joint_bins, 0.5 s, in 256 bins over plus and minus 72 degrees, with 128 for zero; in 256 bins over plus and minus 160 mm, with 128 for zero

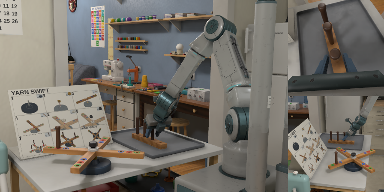R joints 33 33 36 127 59 -28 123, 587 -60 892, 59 -18 -78, -28 -96 1, 40. Torso joints 497. Camera -580 978 1310, 75 -64 -15, -64 -76 1

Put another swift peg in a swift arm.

128 128 128 128 127 128 128 0 128
